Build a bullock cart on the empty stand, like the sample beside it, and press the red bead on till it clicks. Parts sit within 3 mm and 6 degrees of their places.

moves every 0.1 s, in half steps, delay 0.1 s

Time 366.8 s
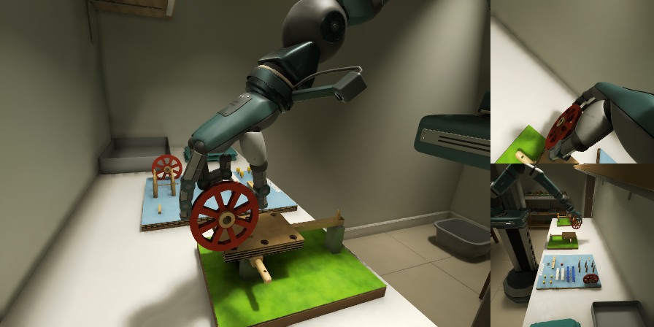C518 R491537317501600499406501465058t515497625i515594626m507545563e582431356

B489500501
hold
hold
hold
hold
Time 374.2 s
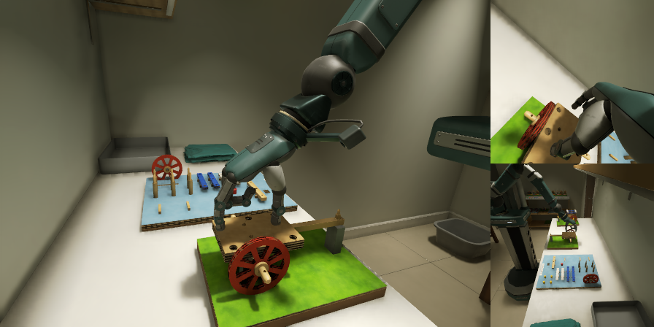C518 R497552337500600500402500478044t515506624i515586625m506544574e579432361

R461508600500520500500t500511500i500488500
R466506602501518501500t500510500i500488500
R470508606501518501500t500509500i500488500
R472508606500520500500t500509500i500495500
R477508608500520500500t500509500i500495500
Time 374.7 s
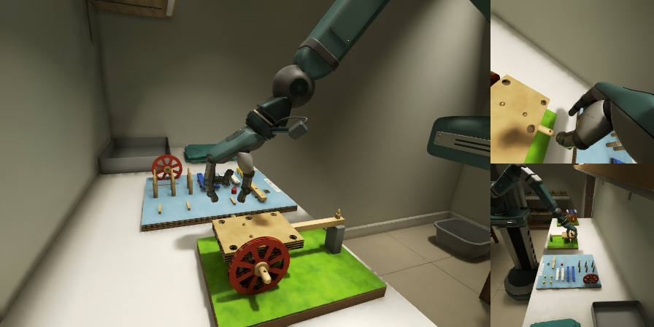C518 R488554361500600500400500494020t515521624i515569625m506544574e576435370

R479506608501518501500t500502499i500495499
R485506608501518501500t500503500i500498500
R489506607500518500500t500502499i500497499
R492508607500518500500t501507499i501495499m500500498
R495508610500518500500t500501500i500499500m500500501
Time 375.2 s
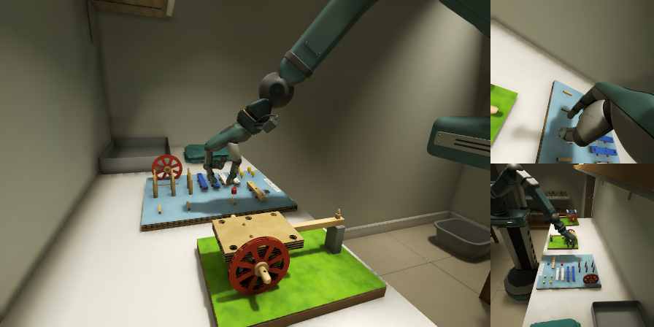C518 R483556391500600500401500513009t515529624i515563625m506544574e573440385

R499508609500518500500t500503499i500497499m500500499
R505508609500518500500t499498501i499503501m500500501
R508506609501518501500
R510506609500518500500
R513506610500518500500
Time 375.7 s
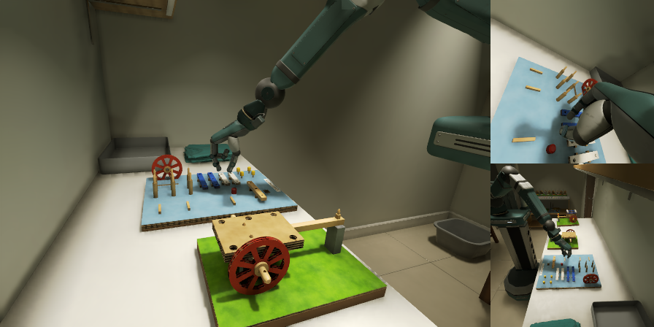C518 R484558419500600500404500529009t515530624i515563625m506544574e573444397

R518506608500516500500
R522508607501516499500
R525508605501516501500
R528508602501518501500
R527512589500514500500
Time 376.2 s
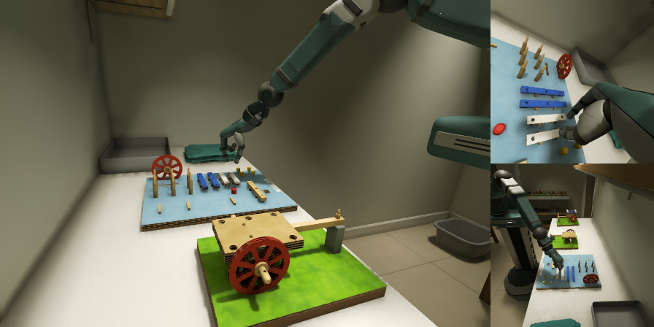C518 R488560443500600500409500542009t515529625i515563626m506544574e575448407

R522514569500512500500
R515520543
R507518523
R505516509
R503510503500500500500
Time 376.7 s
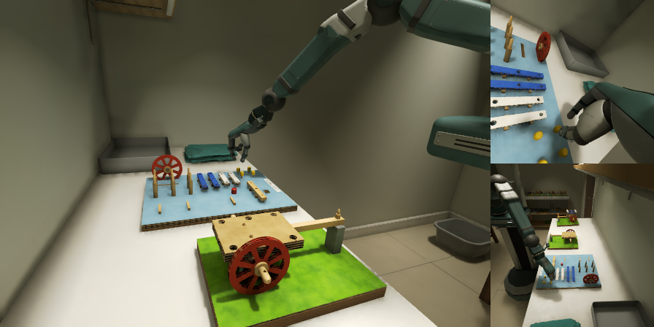C518 R492564459500600500413500550009t515529625i515563626m506544574e576453414

R500504500
hold
hold
hold
R503510500
R503522500
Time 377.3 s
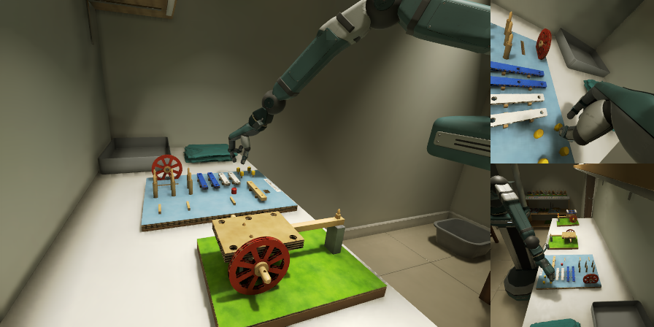C518 R493566459500600500414500550009t515529625i515563626m506544574e576454415

R501528499
R501526499
R500520500
R500514500
R500510500
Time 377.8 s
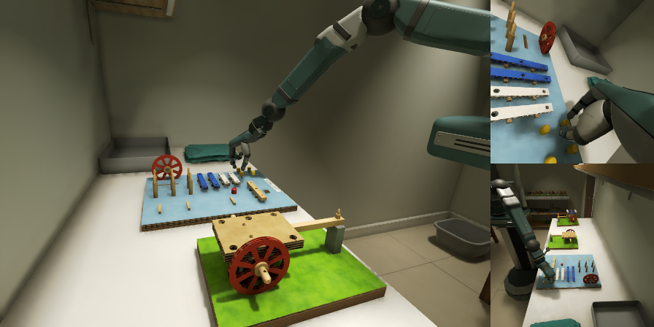C518 R493572459500600500414500550009t515529625i515563626m506544574e574458415

hold
R500502500
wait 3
Rt500506500i500495500
hold
Rt500506500i501494500
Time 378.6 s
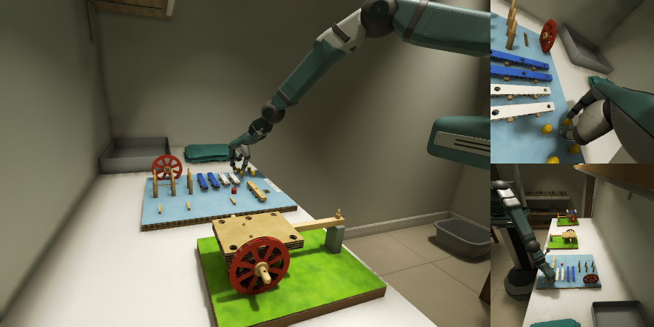C518 R493573459500600500414500550005t515532625i515561626m506544574e574459416

Rt500505500i501494500
Rt501504499i501495499
Rt501507497i501492497m500500497
R503498500t501508497
R501494499t501511497i502490497m500500497
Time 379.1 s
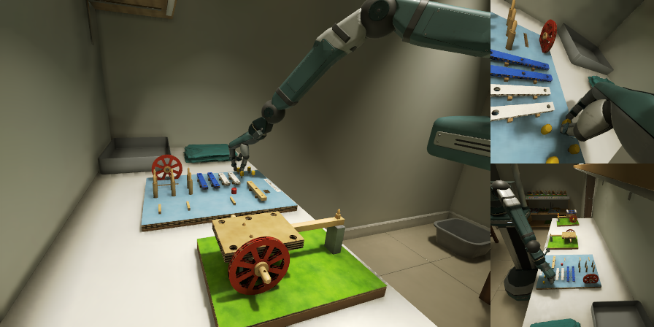C518 R493573459500600500414500550002t515534625i516558626m506544573e574459416

R500486500m500500497
R500478500m500500497
R498468491500498500500
R493458474500496500500t501509497m500500497
R484454450500492500500
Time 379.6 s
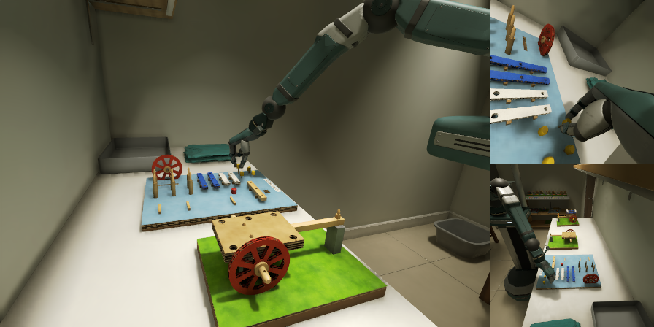C518 R492567457500600500413500549001t515535625i517558626m506544568e575453414

R478458423500486500500m500500497
R472466404500484500500
R472472395500482500500m500500497
R477476394500482500500
R481476393500482500500
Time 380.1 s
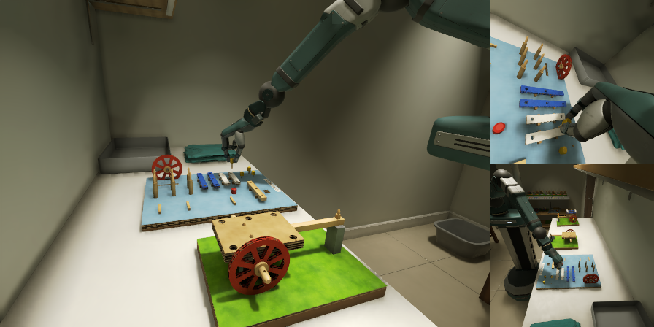C518 R486558435500600501407500537001t515535624i517558626m506544564e575445402

R484478390499482499500
R487478388499482499500
R491478389500482500500
R494476389500482500500
R501478388500482500500
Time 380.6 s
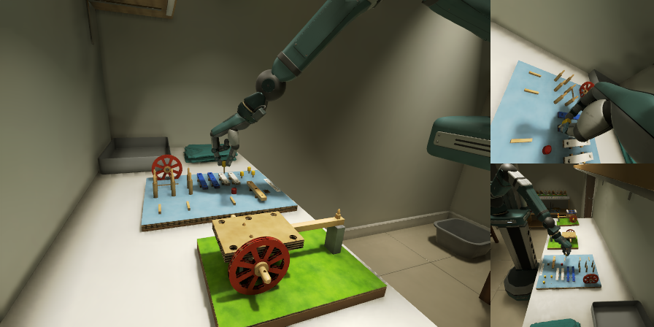C518 R483552410500600501403500523001t515535624i517558626m506544563e575439392

R502478387500482500500
R507478388499482499500
R511478390499482499500
R514476390500482500500
R519478390500480500500
